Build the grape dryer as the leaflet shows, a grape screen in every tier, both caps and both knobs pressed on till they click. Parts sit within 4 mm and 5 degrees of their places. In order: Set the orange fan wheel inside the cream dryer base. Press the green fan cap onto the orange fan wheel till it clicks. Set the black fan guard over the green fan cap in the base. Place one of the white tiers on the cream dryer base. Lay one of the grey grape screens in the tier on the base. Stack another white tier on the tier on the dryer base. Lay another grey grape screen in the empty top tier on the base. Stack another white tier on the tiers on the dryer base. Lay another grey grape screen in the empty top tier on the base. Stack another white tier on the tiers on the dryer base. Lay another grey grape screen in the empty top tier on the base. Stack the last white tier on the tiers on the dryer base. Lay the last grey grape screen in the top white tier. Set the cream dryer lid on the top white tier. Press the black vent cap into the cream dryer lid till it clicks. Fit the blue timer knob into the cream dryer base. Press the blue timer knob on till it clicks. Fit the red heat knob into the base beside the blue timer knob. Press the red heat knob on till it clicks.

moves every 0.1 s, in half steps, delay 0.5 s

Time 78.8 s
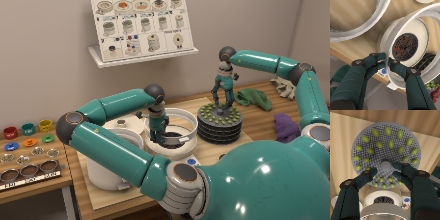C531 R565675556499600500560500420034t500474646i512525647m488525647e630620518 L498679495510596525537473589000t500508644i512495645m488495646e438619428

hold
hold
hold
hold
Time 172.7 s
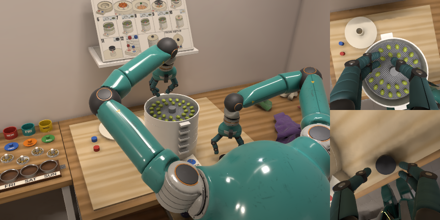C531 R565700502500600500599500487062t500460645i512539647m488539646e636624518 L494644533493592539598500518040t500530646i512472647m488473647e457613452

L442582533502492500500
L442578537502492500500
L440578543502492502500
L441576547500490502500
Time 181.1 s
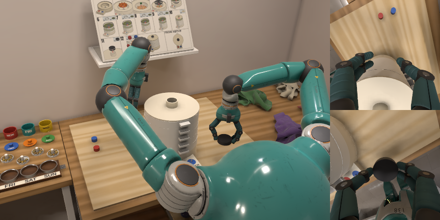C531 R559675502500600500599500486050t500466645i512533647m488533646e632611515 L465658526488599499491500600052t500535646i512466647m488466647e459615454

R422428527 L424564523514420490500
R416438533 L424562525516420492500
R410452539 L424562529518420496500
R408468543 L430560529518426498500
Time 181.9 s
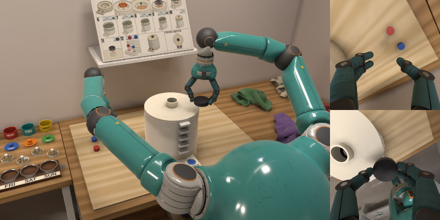C531 R533639509500600500599500487050t500466645i512533647m488533646e606599509 L433686532505599512405501532052t500535646i512466647m488466647e452632453

R484534512
R496516506
hold
hold
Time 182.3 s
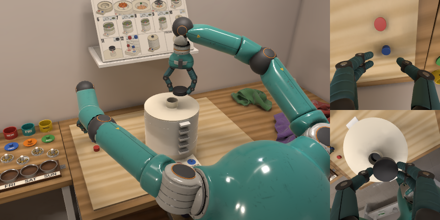C531 R513635518500600499599500487050t500466645i512533647m488533646e582600502 L422698536498597523400500490052t500535646i512466647m488466647e452639454

hold
hold
R500508500 L500508502t500495500i500505500m500506500
R498516500 L500516502t500491500i500508500m500509500
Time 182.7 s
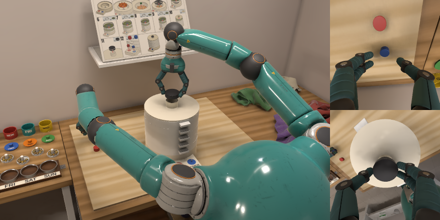C531 R508640521500600500599500487050t500466645i512533647m488533646e577603500 L422700537497597523401500487052t500535646i512466647m488466647e452640454

R498518500 L498522500t500496499i500503499m500504499
R500516500500500502500 L498522500t500497500i500503500m500504500
R500516500 L500520500t500495500i500505500m500506500
R500518500 L500518500t500495500i500505500m500505500
R500518500 L500514500t500495500i500505500m500504500
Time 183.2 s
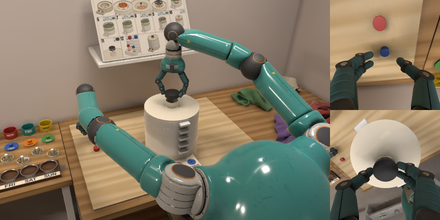C531 R508642521500600500599500487050t500466645i512533647m488533646e577604501 L422701537497597523401500487047t500533646i512468647m488468647e452641454

R500516500 L500512500t500497499i500503499m500503499
R500508500 Lt500499500i500502500m500501500
hold
R500500500
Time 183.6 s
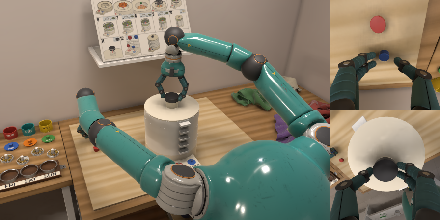C531 R508645521499600500599501487050t500466645i512533647m488533646e579606503 L421705537497597523401500487034t500526646i512474647m488475647e452643455

hold
Rt500507499i500495499m500495499 Lt500496500i500504500m500505500
R500502500t500502500i500498500m500498500 L500502500t500495500i500505500
R500504500t500499500i500501500m500501500 L500504500t500495500i500505500m500506500
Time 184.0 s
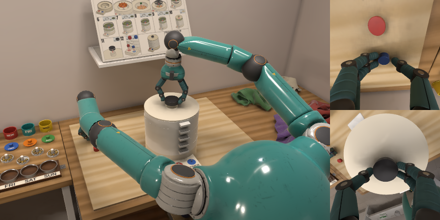C531 R508648521499600500599501487050t500466645i512533647m488533646e580607504 L421707537497597523401500487028t500523645i512478646m488478647e453644455

Rt500498500i500502500m500502500 Lt500495500i500505500m500506500
R500500500t500497500i500504500m500504500 Lt500501500i500505500m500501500
R500482500t500497500 Lt500497499i500502499m500502499
R504468500i500503500 Lt500493497i500504498m500505497
R520474498 Lt500490496i500505498m500507497
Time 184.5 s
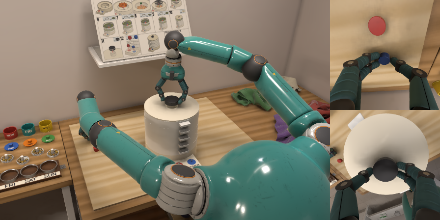C531 R508648521499600500599501487052t500465646i512534647m488534646e580607504 L422707537497597524401500487021t500519646i512481647m488482647e453644455

R538490496e542484518 Li500506498
R544498495e548486517
R538502496
R522512498
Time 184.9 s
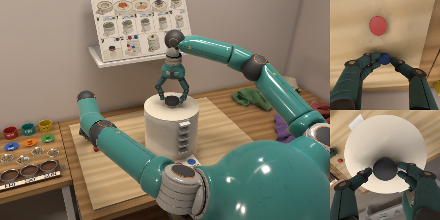C531 R509645521499600500599501487058t500462645i512537647m488537646e579605503 L422707537498597523401501487019t500519645i512482646m488483647e453644455

R506520500
R498526500 Lt500494498i500504499m500505498
R498532502 Lm500505499
R500532502t500499501 Lt500495499m500504499
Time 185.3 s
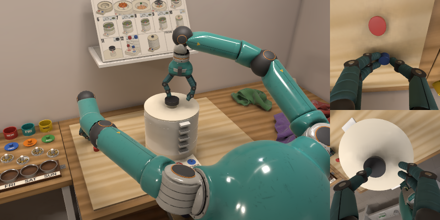C531 R517644520499600500599501487059t500461645i512538647m488537646e589603507 L422707537497597523401501487017t500518645i512483646m488483646e452644455

Rt500498501
Rt500498502 Lt500494498m500505498
Lt500493497
R498526502 Lt500491497i500505499m500506498
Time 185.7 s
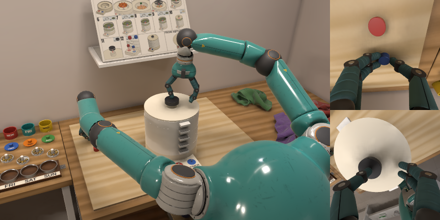C531 R518645520496600501599504486059t500462645i512538647m488537646e592603508 L422707536497597523401500487018t500518645i512483646m488483646e452644455

R498516502t500498502
R498506502
R498504502t500498502
hold
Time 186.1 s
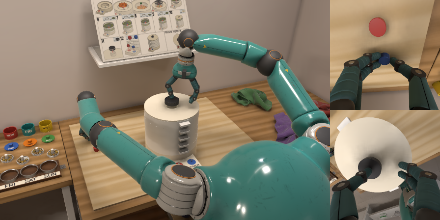C531 R518646520494600501599506486059t500462644i512538647m488537646e593604509 L422707536497597523401500487018t500518645i512483646m488483646e453644455

L498502502500500502500
hold
hold
Rt500498500 L506480498500516500500
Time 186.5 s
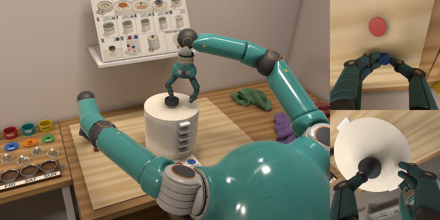C531 R518645520496600500599504487059t500461646i512538647m488537646e592604508 L422707536498597523401501487017t500518645i512483646m488483646e452644455

L514456492500538500500
L528448482502558500500t500495498i500504499m500504499
L542454470500574500500
L546460461500580500500m500505499
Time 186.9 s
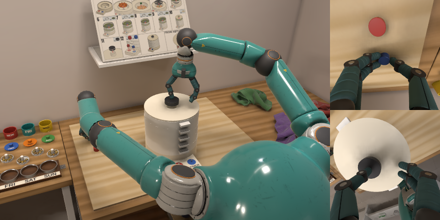C531 R518645520497600500599503487060t500461646i512538647m488537646e591603508 L422707536497597523401500487017t500518645i512482646m488483646e452644455

Rt500498500 L548464459500580500500t500493498i500505499m500506498
L547470455500582500500m500507498
L549470455500582500500t500492497i500506498
L547472455500582500500t500493497m500506498
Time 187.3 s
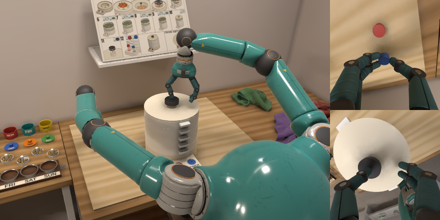C531 R518645520498600500599502487060t500461646i512538647m488537646e591603508 L428698532506597522404500528018t500518645i512482646m488483647e446638448

L547472455498582500500t500494498i500505498m500505498
Rt500497499 L549474453498582500500t500495499i500504499
L549476453500582500500t500494498
Rt500497500 L547476453500582498500t500494498m500504499
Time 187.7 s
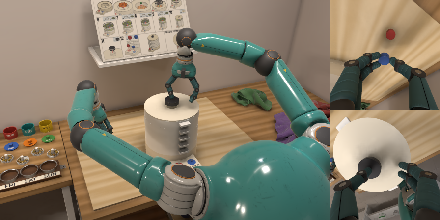C531 R518645520498600500599502487060t500461646i512538647m488537646e591603508 L439690522518597515438499579018t500518645i512482646m488483647e441635440

L549476453498582500500
L551478453498582500500
L549480453500580500500
Rt500498501 L549480451500580500500
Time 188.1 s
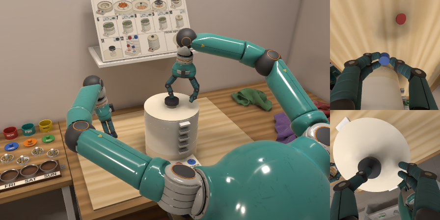C531 R518645520498600500599502487060t500461645i512538647m488537646e591603508 L450684512523597502496499600018t500518645i512482646m488483646e439632437

L551480451498582500500
L553482453498582500500
L555482453498580500500e506472500
L555482453498580498500e508462500
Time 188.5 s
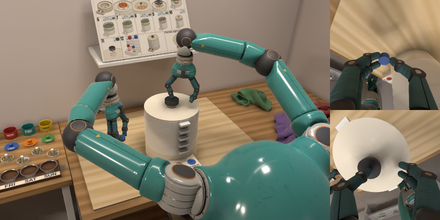C531 R518645520498600500599502487060t500460645i512538647m488537646e591603508 L461679501519597488556500583018t500518645i512482646m488483647e439630435

L555484453500580498500e510464502
L557488455500582500500e510474506
L560486457500582500500e514476512
L564490459498580500500e520466516
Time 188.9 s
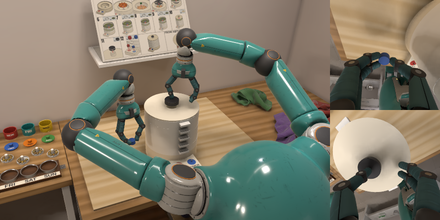C531 R518645520498600500599502487060t500461645i512538647m488537646e591603508 L473674489507597478594501534018t500518645i512482646m488483647e439627434

L566492463498580500500e522472522
L568496469498580500500e524486532
Rt500498501 L570500475498580498500e528490538
L572506485498580498500e540478542
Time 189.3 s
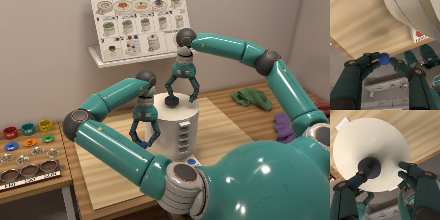C531 R518645520498600500599502487060t500461645i512538647m488537646e591603508 L485671479493597478596501473018t500518645i512482646m488483647e441620436

L572508497500580500500m500505499e547482547
L570514511500580500500t500493497i500505498m500506498e549498553
L566522523500580498500t500492497i500506498m500507498e547514553
L558526535500582498500e541522548
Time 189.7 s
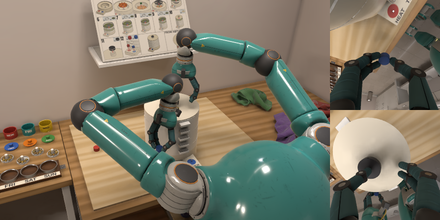C531 R518645520498600500599502487060t500461645i512538647m488537646e591603508 L500670472481597486562500421018t500518645i512482646m488483647e448615442

L551528543500582500500e536526542
L545532549500580500500e530532536
L539536552500580500500t500495499i500504499m500504499e520536528
L531542550500578498500t500495498m500505498e510536518
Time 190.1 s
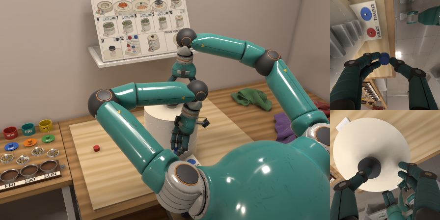C531 R518645520498600500599502487060t500461646i512538647m488537646e591603508 L514672473476597497512500401018t500518645i512482646m488483647e456613451

L523548544500572498500
L510552526502542500500t500494498
Rt500498500 L502554508m500504499
L500532500500502500500
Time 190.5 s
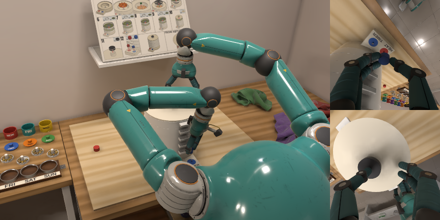C531 R518645520498600500599502487060t500461646i512538647m488537646e591603508 L525679483479597511452500412017t500518645i512482646m488483647e464619460

L500510500
hold
hold
hold
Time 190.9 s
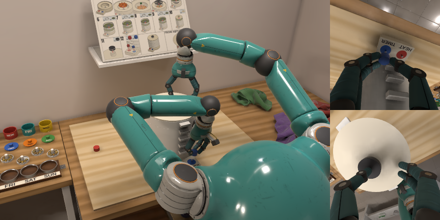C531 R518645520498600500599502487060t500461646i512538647m488537646e591603508 L530690491485597519421500439018t500518645i512482646m488483646e466627464

L494506504500500496500
L488512506498500494500
Rt500498500 L488514506498500494500
L490512506498500494500
L494514502
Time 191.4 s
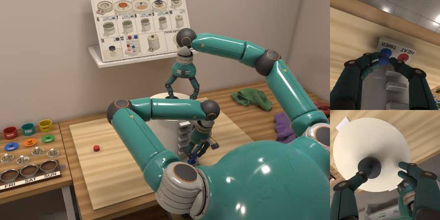C531 R518645520498600500599502487060t500461646i512538647m488537646e591603508 L530692491485597518421500439018t500518645i512482646m488483647e466629464

L498518500500500498500
L500518500
L500514502
L500510502
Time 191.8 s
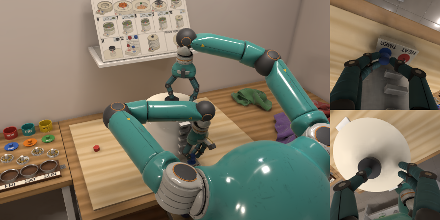C531 R518645520498600500599502487060t500461645i512538647m488537646e591603508 L528695492489598517421502439018t500518645i512482646m488483647e463631463

hold
Rt500498501 Li500505498m500505498
Lt500493498
Lt500494499i500504499m500504499
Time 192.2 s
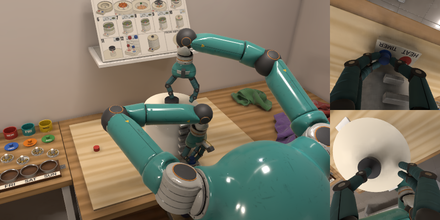C531 R518645520498600500599502487060t500461645i512538647m488537646e591603508 L528698492491598517421503439018t500518645i512482646m488483647e462634462

Lt500498499i500501500m500501500
L498506502t500501500i500499501m500499501
Lt500502500i500497500m500497500
Lt500503500i500496500m500496500
hold
L500500500
L500488500i500497501
L500474502
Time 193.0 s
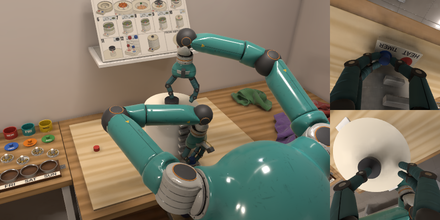C531 R518645520498600500599502487060t500461646i512538647m488537646e591603508 L528699492491598517421503439019t500519645i512482646m488483647e462635462

L508474508i500499500m500499500
R498510502 L516482514t500501500
R498518502 L522492516
R498526502 L522500516
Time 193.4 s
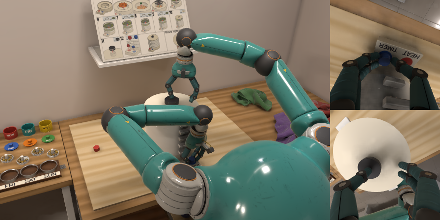C531 R518645520498600500599502487060t500461646i512538647m488537646e591603508 L528699492491598517421503439025t500522645i512479646m488479647e462634462

R500526502 L512512510
R498526502 L502522504
L498526502
L498534502
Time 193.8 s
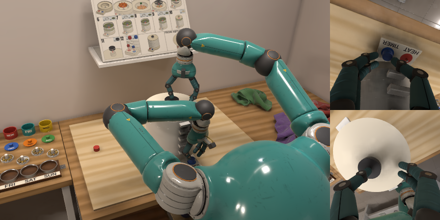C531 R518645520498600500599502487060t500461646i512538647m488537646e591603508 L529694493491598517421503439027t500522645i512478647m488479647e464632463

R498524502 L498534504t500502502
Lt500503503
Lt500504504
R498504506500500500500 L498502506500500500500t500506504i500499500m500498500
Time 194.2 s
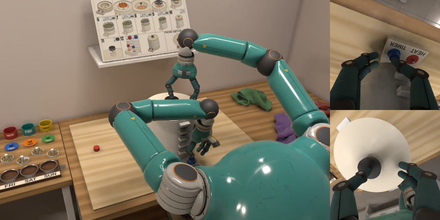C531 R518645520495600501599505486060t500461645i512538647m488537646e593604508 L533695495490598517421503439026t500522644i512478646m488478647e467633465

Lt500507505
Lt500508504i500499500
hold
Lt500506502
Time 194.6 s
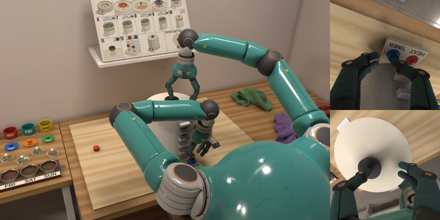C531 R518646519495600501599505486060t500461645i512538647m488537646e593604509 L532696495489598517421501439025t500521643i512478646m488478647e467633466

R496504500 L494506500502500496500t500504501i500501500m500502500
R494508498 L492500500502502494500
Rt500500501 L492498498m500501500
L496500498502500498500
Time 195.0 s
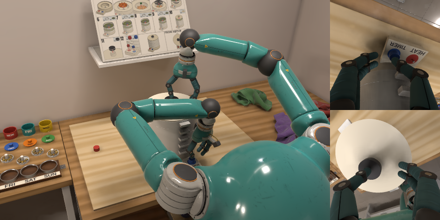C531 R518646520493600501599507486061t500459646i512538647m488537646e594604509 L533695496488598516421500439029t500523646i512477646m488477647e468633466

Rt500499500 L500500500t500498499
Lt500497498
Lt500497498
R498508498 L498490496500494500500t500498499
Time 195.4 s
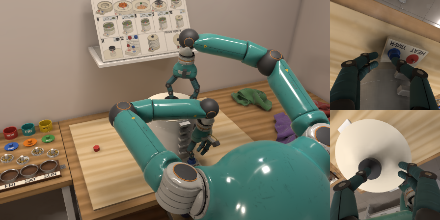C531 R518645520494600501599506486060t500461646i512538647m488537646e593604509 L532694496491598517420503439031t500526647i512478646m488478647e466633465

L498470486500484500500
L494458468500464500500
L487458446500440500500
L479462434500426500500
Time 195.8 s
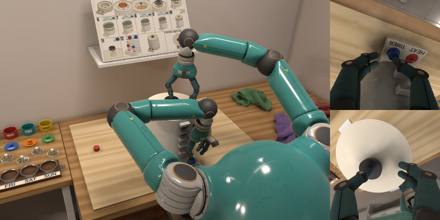C531 R518645520494600502599506486060t500461646i512538647m488537646e593604509 L532694495491598518421504439030t500525646i512478646m488478647e466633465

L471464434500422500500
L459466440500420500500e476466472
L447466449500420500500e466462460
L438468461498420500500e453468451
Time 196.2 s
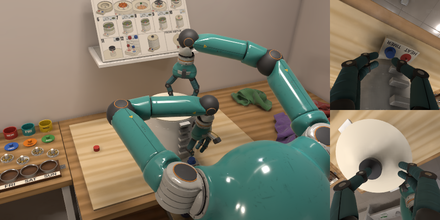C531 R518645520494600502599506485060t500461645i512538647m488537646e593604509 L531687490488598516435504424028t500523645i512478646m488478647e466627463

R498508498 L428472477498420500500
L420476495500420500500
L420482509500422502500
L420490519498422502500
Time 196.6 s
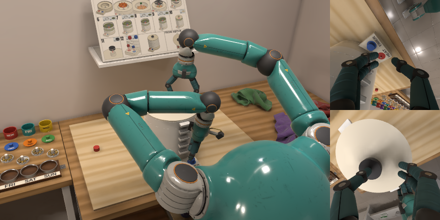C531 R518645520494600501599506485060t500461645i512538647m488537646e593604509 L525680478481598509481505402028t500523645i512478646m488478647e462622460

L418494527498422500500e467496452
L420498533500422500500
L422498539500422502500
L424502541500424502500
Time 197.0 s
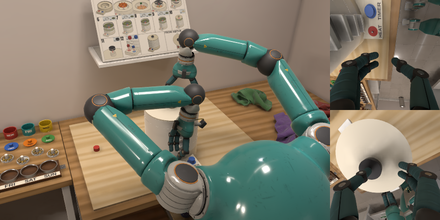C531 R518646520494600502599506485060t500461645i512538647m488537646e593603509 L509673472480598496541505409028t500523645i512478646m488478647e451616447

L424506543500422502500
L427510545500422500500
L427512547500422500500
L429514547500422502500e500506504
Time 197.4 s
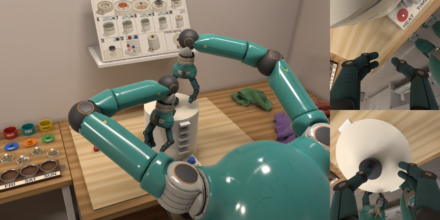C531 R518646520494600502599507485060t500461645i512538647m488537646e593604509 L490672478487598484589505455028t500523645i512478646m488478647e443617436

L431516547498424502500e502508506
L433518547500424500500e502510508
L433522547500422500500
L433522547500422500500
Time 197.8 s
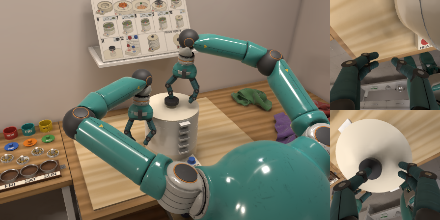C531 R518646520494600502599507485060t500461645i512538647m488537646e593604509 L476673486497598478600505506028t500523645i512478646m488478647e441619434

L433524547500422500500
L433528547500424502500
L435532547500422502500
L438534543500422500500
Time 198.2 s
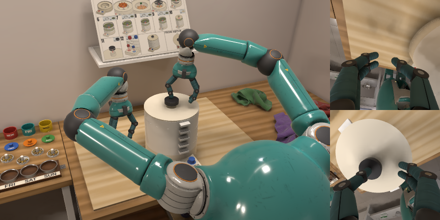C531 R518646520494600502599506486060t500461645i512538647m488537646e593603509 L458676498511597480574506568028t500523645i512478646m488478647e441622436

L438538543500422500500
L440544541500422500500
L444552537502422500500
L456556527502432500500
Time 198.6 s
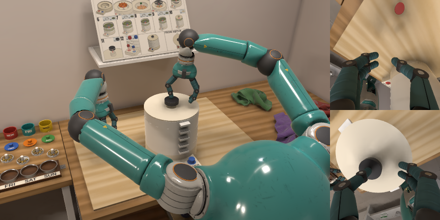C531 R518646520494600502599507485060t500461645i512538647m488537646e593603509 L444682508521597489523506597028t500523645i512478646m488478647e444627442

L474554516500450500500
L488538508500470500500
L496518502
hold
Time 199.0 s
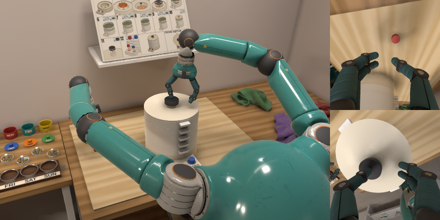C531 R518646520494600502599507486060t500461645i512538647m488537646e593603509 L431691517524597502463507593028t500523645i512478646m488478647e447635448

L500500500
hold
hold
L502516502502500502500
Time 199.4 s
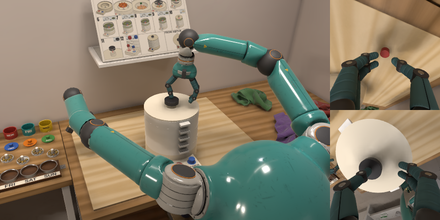C531 R518646520494600501599507486060t500461645i512538647m488537646e593603509 L426701521522597510435507576028t500523645i512478646m488478647e447639448

L506530502
L506532500
L502524500t500496500i500504500m500505500
L500516500i500505500
L500508502t500495500m500506500
